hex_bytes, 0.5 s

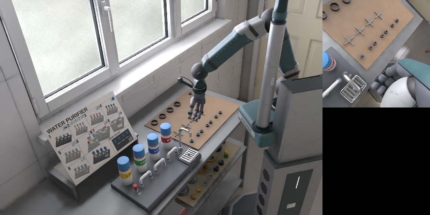R 95 887 1185, -37 80 -47, 49 60 63, 40, tips 15 20 124, 22 74 125, 5 75 125. Base. Camera 1166, -4 57 82, 100 6 0

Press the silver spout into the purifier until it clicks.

7CA7A378D8047F77EC96E800800800800800800800800800800800800
